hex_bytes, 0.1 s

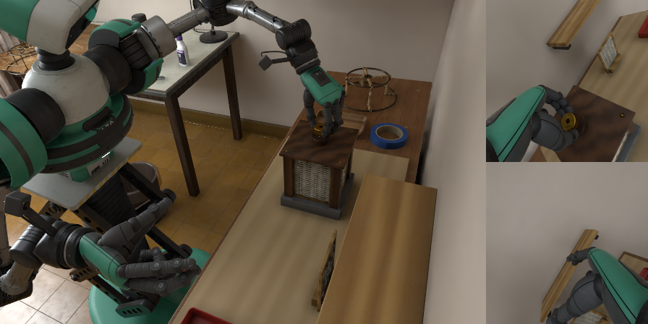R -133 390 330, 92 -9 39, 40 10 -91, 96, tips 15 -12 123, 23 106 124, 6 106 125, -10 40 67, -22 39 60. L 136 504 728, 1 100 0, -59 1 81, 28, tips 15 -26 125, 24 -68 125, 6 -68 126, -10 -40 66, -21 -39 60. Base. Camera 1533, -6 63 77, 100 10 0

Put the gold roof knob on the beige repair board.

8008008008008008000008008008008008008008008008008008008008008008008068038037F380682DE098017AB7E880B8277F480082E7F38008017D880D7F37F3800800800
